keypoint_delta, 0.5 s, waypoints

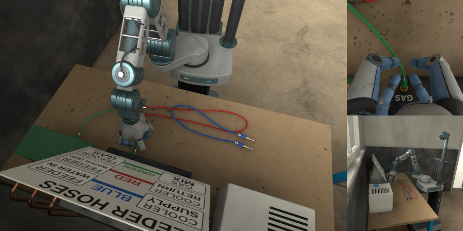R -176 761 290, -4 99 -13, 46 -10 -88, 38, tips 0 -29 157, 27 0 157, 0 28 157, -28 0 157. Base. Camera 830, -4 88 47, 100 4 0

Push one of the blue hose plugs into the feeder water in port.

R585465508494501501531503513t500498501i505500501m500504501r496500501 B500500500
